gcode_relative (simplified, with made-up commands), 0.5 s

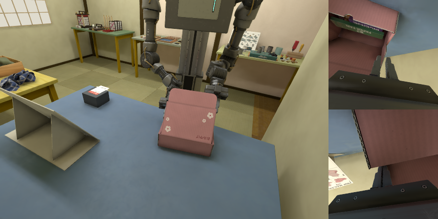R 508 -73 106, 98 -2 -19, 2 100 0, 2. L 465 152 161, 80 -1 -60, -2 100 -3, 14. Base. Camera 1165 24 586, -82 -14 -55, -20 98 6

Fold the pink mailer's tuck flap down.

T1 G91 G1 X0.0 Y0.0 Z0.0 A0.0 B0.0 C0.0 S0.0
T2 G91 G1 X-30.8 Y-0.8 Z36.5 A12.8 B-0.9 C-13.9 S13.9
